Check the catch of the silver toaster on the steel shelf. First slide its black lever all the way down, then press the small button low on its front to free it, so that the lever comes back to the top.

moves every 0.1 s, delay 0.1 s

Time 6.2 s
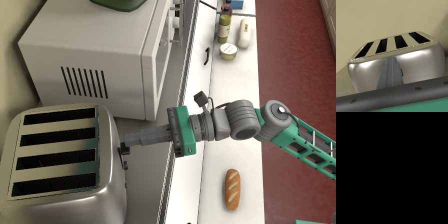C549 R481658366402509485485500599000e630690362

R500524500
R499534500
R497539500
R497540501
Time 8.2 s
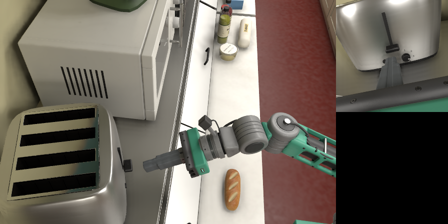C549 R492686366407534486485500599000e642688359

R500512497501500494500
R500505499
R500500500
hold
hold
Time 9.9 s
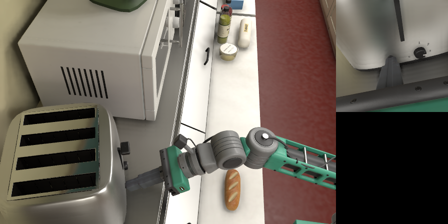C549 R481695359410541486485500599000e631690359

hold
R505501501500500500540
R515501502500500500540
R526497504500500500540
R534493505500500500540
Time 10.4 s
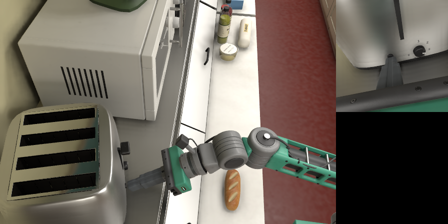C549 R484696359410541486485500599000e637689359

R537490505500500500540
R539488505500500500540
R540484505500500499540
R539482506500500499540
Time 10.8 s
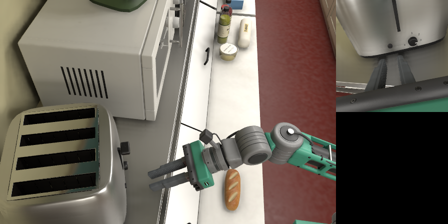C549 R500691361409540486485500599034e651688356

R532483505500500499540
R525486504500500499540
R514492502500500499540
R505497501500500500540
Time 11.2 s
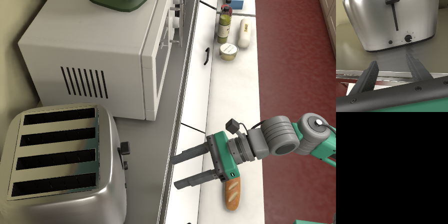C549 R512685363409540487485500599070e658687354

R500501500500500500536
Re497503500
hold
hold
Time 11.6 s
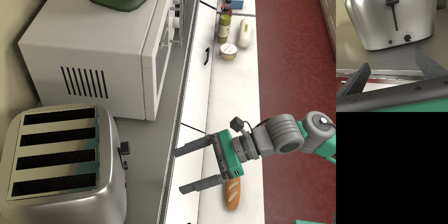C549 R512685363410540487485500599106e658688354

hold
hold
hold
hold
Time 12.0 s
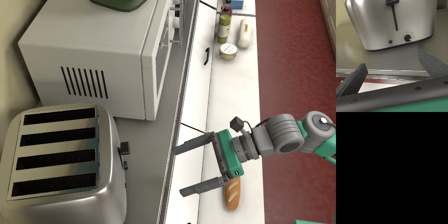C549 R512685363410540487485500599110e658688354

hold
hold
hold
hold
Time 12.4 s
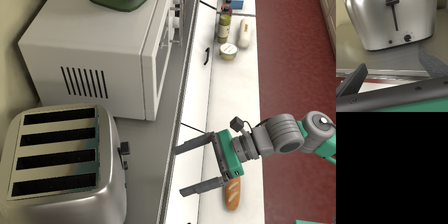C549 R512685363410540487485500599110e658688354

done
